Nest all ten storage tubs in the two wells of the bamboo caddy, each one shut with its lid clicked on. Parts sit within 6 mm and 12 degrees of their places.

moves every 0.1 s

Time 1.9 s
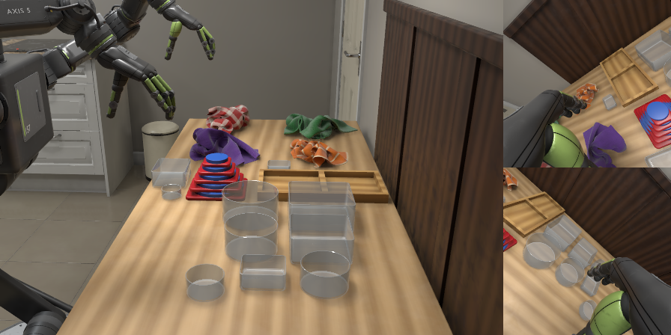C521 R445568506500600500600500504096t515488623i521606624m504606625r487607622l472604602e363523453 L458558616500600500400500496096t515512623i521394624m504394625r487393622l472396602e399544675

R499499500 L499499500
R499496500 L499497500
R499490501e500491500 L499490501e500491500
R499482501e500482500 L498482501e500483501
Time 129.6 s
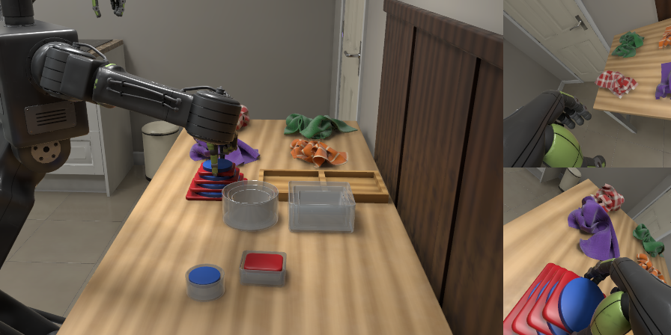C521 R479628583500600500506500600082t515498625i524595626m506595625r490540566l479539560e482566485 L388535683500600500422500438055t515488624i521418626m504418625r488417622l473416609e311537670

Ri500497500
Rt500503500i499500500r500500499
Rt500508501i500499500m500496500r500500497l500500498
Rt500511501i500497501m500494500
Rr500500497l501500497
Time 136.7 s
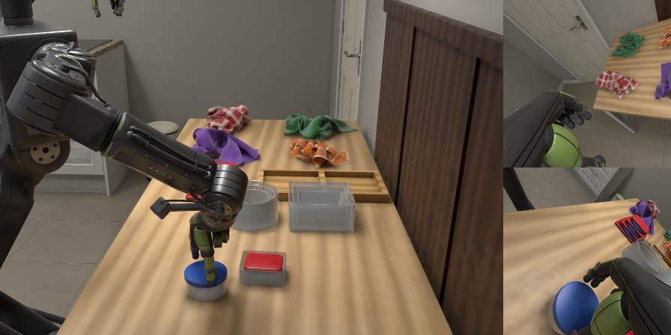C521 R478632463501600500471500596073t515503625i523591626m506591625r490540562l479540556e428544435 L388535683500600500422500438055t515488624i521418626m504418625r488417622l473416609e312537670

Rt500503500i500492499m500495500
R500499501t500503500i500496500m500496500
Rt500503500i500496500
Rt500499500i500499500m500499500
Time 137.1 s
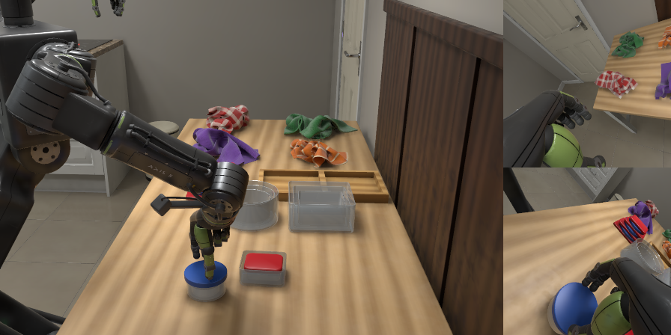C521 R478631463500600500472500596055t515511625i523582625m506581625r490540566l479539560e427543435 L388535683500600500422500438055t515488624i521418626m504418625r488417622l473416609e312537670

Rt500506500i500495500m500497500r500500499l500500499
Rt500502500i500499500m500499500r499500500l500499500
Rt500506500i500497500m500497500r500500499l500500499
R500500500t500499500i500502500m500501500r500500501l500500501
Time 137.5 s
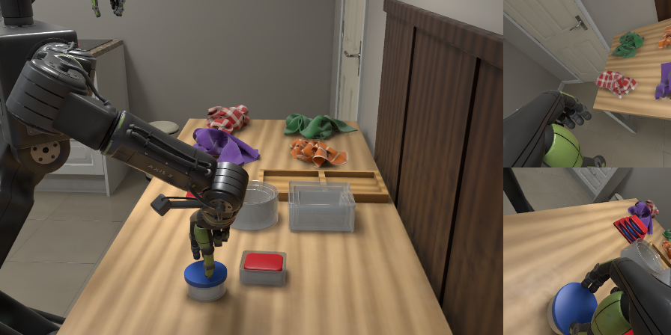C521 R478631463500600500472500596049t515515625i523579625m506579625r490540565l479539559e427543435 L388535683500600500422500438055t515488624i521418626m504418625r488417622l473416609e312537670

R501503498
R501505498
R501507499
R500508500
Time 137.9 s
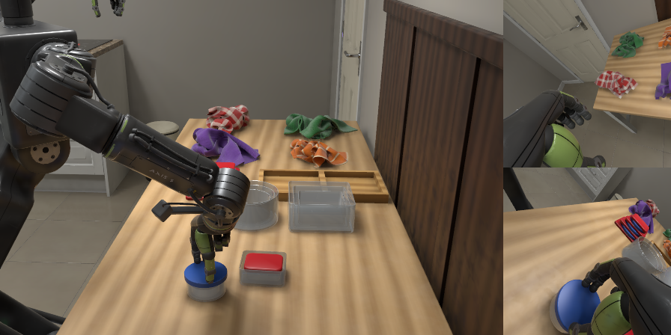C521 R478633463500600501472499596053t515512625i523580625m506580625r490540566l479539560e429544435 L388535683500600500422500438055t515488624i521418626m504418625r488417622l473416609e312537670

R500509500l500500499
R500511499
R500512499
R501512499t500502500
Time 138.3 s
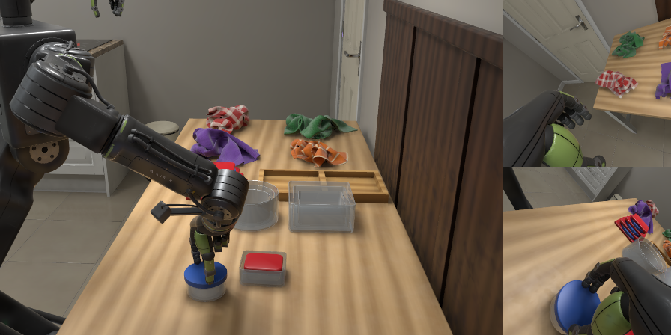C521 R478633463500600501472499596054t515510624i523579625m506579624r490540566l478539559e429545435 L387535683500600500422500438055t515488624i521418626m504418625r488417622l473416609e312537670

Rt500503500i501502501m501503502
R501512498t500504500i501503501
hold
R500512499498499500500t500504500i500503501m500504502
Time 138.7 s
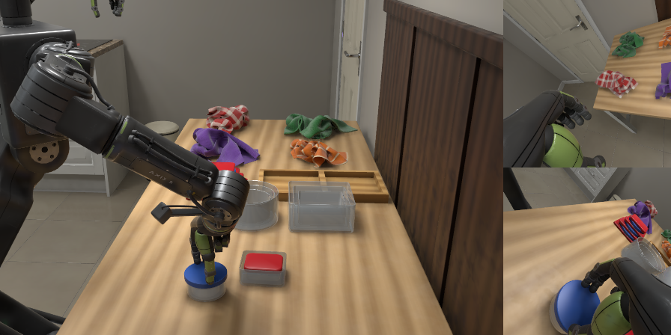C521 R478633463500600502472498596054t515511624i524579625m507579624r490540566l478539559e429545435 L387535683500600500422500438055t515488624i521418626m504418625r488417622l473416609e312537670

R500507499t500505500
R499499498i500504501
R499494499m500504502
R499492500i500501500
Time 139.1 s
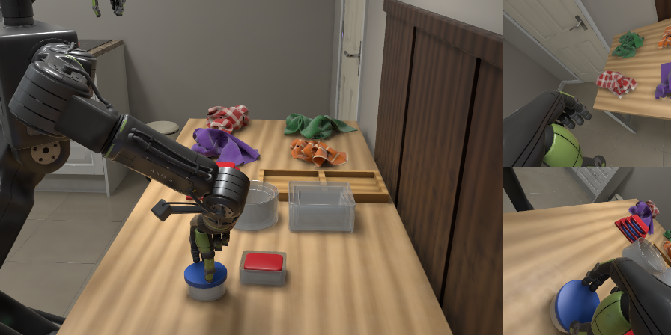C521 R478632462500600501472499596053t515515624i524583626m506583626r490540566l478539559e428544435 L388535683500600500422500438055t515488624i521418626m504418625r488417622l473416609e312537670

R499493501t500487500i500510499m500511499
R498496503500501500500t500478500i500517499m500517498
Rm500515499
R500500502
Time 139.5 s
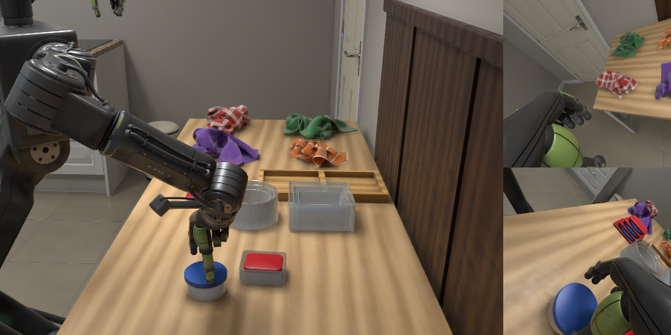C521 R478630463500600501472499596089t515495625i524599625m506599625r490540566l478539559e427543435 L388535683500600500422500438055t515488624i521418626m504418625r488417622l473416609e312537670

R500500501
hold
hold
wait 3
R500502501
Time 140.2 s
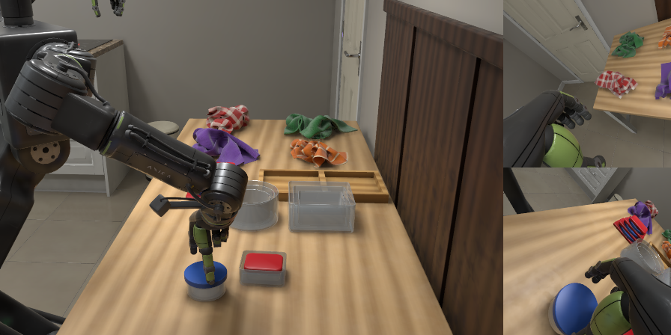C521 R478631463500600501472499596092t515493624i524600625m506600626r490540566l478539559e427543435 L388535683500600500422500438055t515488624i521418626m504418625r488417622l473416609e312537670

R501506503
R502509504
R501510502
R500508501t500512500i500488500m500489500
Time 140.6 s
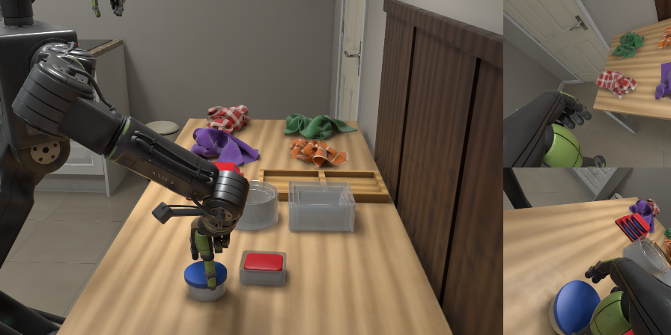C521 R478635464500600500472499596091t515493624i524600625m506600626r490540566l478539559e429545435 L388535683500600500422500438055t515488624i521418626m504418625r488417622l473416609e312537670

R500504500
Ri500495500m500490500
R500499501t499500500i500499500m500501499
Rt500505501i499497501m500499500r500500499
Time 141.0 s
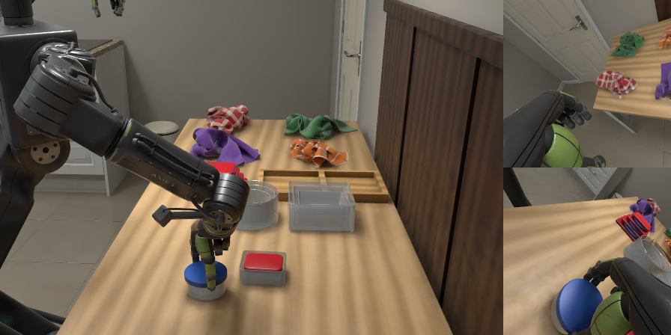C521 R478636464500600500472499596078t515500624i524593625m506593626r490540566l478539559e430545435 L388535683500600500422500438055t515488624i521418626m504418625r488417622l473416609e312537670

Rt500510502i499494501m500497500r500500497l501500497
Rt501513501i499494501m500495500
Rt501512501r500500497
Ri500494500r500500497l501501497
Ri500493500r500500497
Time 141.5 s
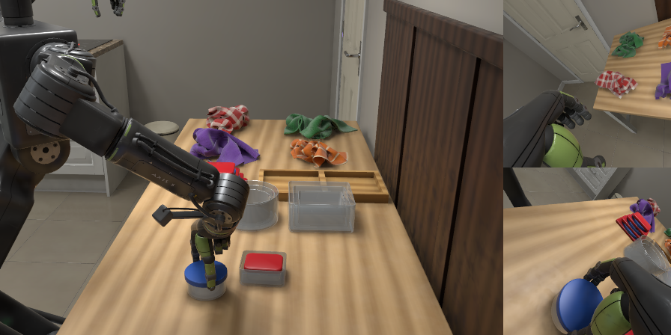C521 R478636464500600500472500596076t515501625i524592626m506593626r490540563l479539556e430545435 L388535683500600500422500438055t515488624i521418626m504418625r488417622l473416609e312537670

Rr500500497
Rr500500497l500500498
R500497500
R500493500m500495500r500501497l500500498
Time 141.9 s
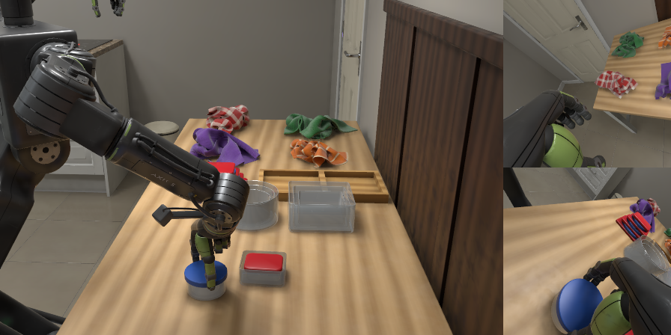C521 R478635464500600500472500596076t515501625i524592625m506593626r490540560l479540553e430545435 L388535683500600500422500438055t515488624i521418626m504418625r488417622l473416609e312537670

R500490501
R499485501
R499479501r499501499l500501499
R502469508
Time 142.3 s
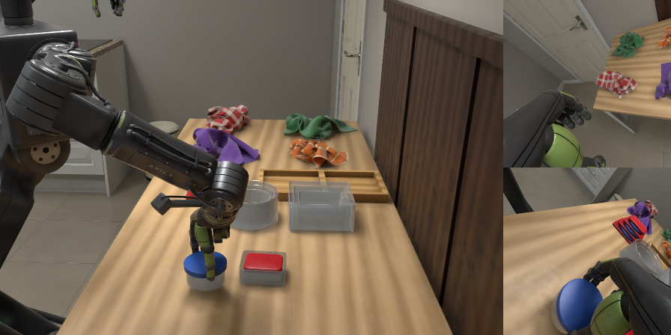C521 R478629464500600501472499596076t515501625i524592625m506593626r490541557l479540552e427543435 L388535683500600500422500438055t515488624i521418626m504418625r488417622l473416609e312537670

R505459520499502500500
R508461534499503500500r500501499l500501499
R511473548500504500500
R515486557500506500500
